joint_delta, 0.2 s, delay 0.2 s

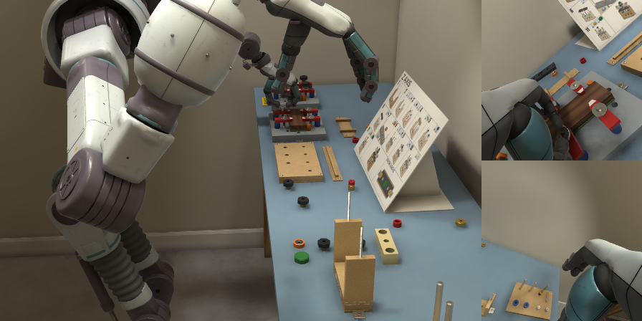R joints 32 70 34 117 69 -112 24, 470 -601 1352, 1 1 -100, 96 -26 1, 119, tips 21 -14 152, 30 130 154, 6 130 155. L joints -16 59 23 110 60 -50 -4, 497 592 872, 2 5 -100, -99 14 -1, 8, tips 25 -37 133, 27 -76 135, 9 -54 84. Torso joints 531. Base. Camera 331 -1613 1696, 0 91 -42, 100 -2 -3

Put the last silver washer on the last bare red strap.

Rt500500500i500500500m500500500 L503498492496497505498497t499497499i500502499m500500500 B500500500
